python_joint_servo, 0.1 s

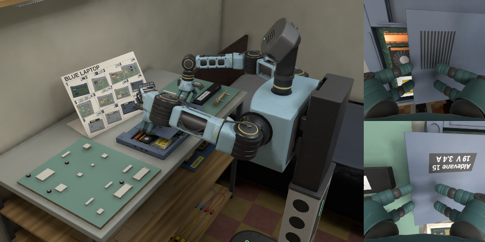R joints 87 37 -91 65 97 -82 -66, 589 -229 868, -1 15 -99, -5 99 15, 34, tips 19 -25 110, 19 25 109, -19 25 109, -19 -25 110. L joints 100 12 -116 61 117 -68 135, 575 44 866, 1 -16 -99, 4 -99 16, 34, tips 19 25 110, 19 -25 110, -19 -25 110, -19 25 110. Torso joints 635. Base. Camera -252 1065 1740, 47 -70 -53, -83 -55 0
right.servo_j([1.513, 0.650, -1.591, 1.132, 1.690, -1.433, -1.148])
right.gripper.move(0.034)
right.move_thumb(0.019, -0.025, 0.110)
right.move_index(0.019, 0.025, 0.109)
right.move_middle(-0.019, 0.025, 0.109)
right.move_ring(-0.019, -0.025, 0.110)
left.servo_j([1.740, 0.205, -2.019, 1.070, 2.041, -1.183, 2.357])
left.gripper.move(0.034)
left.move_thumb(0.019, 0.025, 0.110)
left.move_index(0.019, -0.025, 0.110)
left.move_middle(-0.019, -0.025, 0.110)
left.move_ring(-0.019, 0.025, 0.110)
torso.move(0.635)
base.move(0.000, 0.000, 0.000)

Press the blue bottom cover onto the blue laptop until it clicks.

right.servo_j([1.512, 0.643, -1.590, 1.129, 1.693, -1.431, -1.146])
right.gripper.move(0.031)
right.move_thumb(0.019, -0.022, 0.107)
right.move_index(0.019, 0.026, 0.109)
right.move_middle(-0.019, 0.026, 0.109)
right.move_ring(-0.019, -0.023, 0.108)
left.servo_j([1.737, 0.190, -2.017, 1.058, 2.044, -1.184, 2.357])
left.gripper.move(0.020)
left.move_thumb(0.019, 0.026, 0.110)
left.move_index(0.019, -0.021, 0.105)
left.move_middle(-0.019, -0.022, 0.107)
base.move(-0.012, 0.039, 0.000)
